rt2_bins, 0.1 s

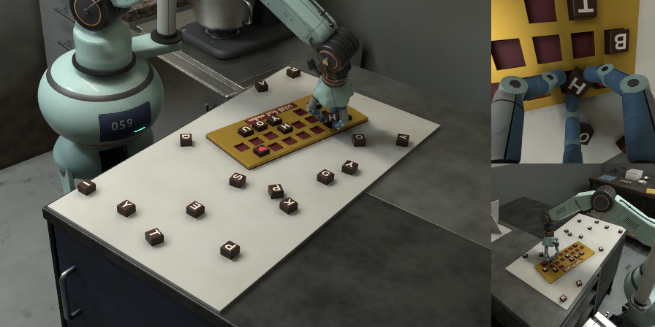R 461 384 963, -30 25 -92, 50 86 8, 26, tips 0 -18 145, 21 10 146, -19 10 146. Base. Camera 1744 -713 1962, -69 46 -56, 54 84 3

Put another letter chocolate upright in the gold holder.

0 128 128 132 128 128 128 234 128 128 128 128 128 128 128 128 128 128 128 128
